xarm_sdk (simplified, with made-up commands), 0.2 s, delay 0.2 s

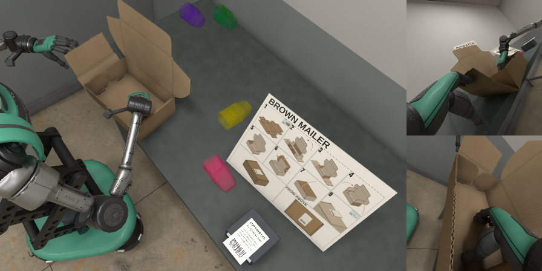R 421 -60 836, 1 1 -100, 34 94 1, 86, tips 15 -4 124, 21 96 126, 4 99 125, -13 97 122, -27 95 107. L 332 266 907, 53 -53 -66, -46 48 -75, 96, tips 15 12 123, 21 -101 126, 4 -107 125, -13 -108 122, -28 -105 102. Base. Camera 213 -692 1794, 32 37 -87, 78 -62 2
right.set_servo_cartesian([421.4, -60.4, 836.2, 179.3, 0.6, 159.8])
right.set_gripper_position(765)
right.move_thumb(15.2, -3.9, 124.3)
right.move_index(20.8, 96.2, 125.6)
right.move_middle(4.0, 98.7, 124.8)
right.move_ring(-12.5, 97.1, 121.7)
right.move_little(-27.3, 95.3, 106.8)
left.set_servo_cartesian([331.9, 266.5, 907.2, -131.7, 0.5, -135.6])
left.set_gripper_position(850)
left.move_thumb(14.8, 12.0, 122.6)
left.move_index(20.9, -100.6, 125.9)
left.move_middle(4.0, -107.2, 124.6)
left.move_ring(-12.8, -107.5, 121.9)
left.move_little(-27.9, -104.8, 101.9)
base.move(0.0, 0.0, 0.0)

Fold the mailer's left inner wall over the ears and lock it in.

right.set_servo_cartesian([419.6, -61.6, 824.1, 179.9, -0.2, 159.7])
right.set_gripper_position(631)
right.move_thumb(18.9, 1.3, 125.3)
right.move_index(20.8, 96.3, 125.6)
right.move_middle(3.9, 98.5, 126.3)
right.move_ring(-12.4, 96.9, 121.6)
right.move_little(-27.9, 98.0, 105.4)
left.set_servo_cartesian([364.8, 227.0, 941.8, -138.4, 0.3, -152.2])
left.move_thumb(14.7, 11.9, 122.6)
left.move_index(20.8, -109.8, 122.2)
left.move_middle(4.0, -106.2, 124.7)
left.move_ring(-12.8, -107.3, 122.0)
left.move_little(-28.6, -105.6, 101.5)
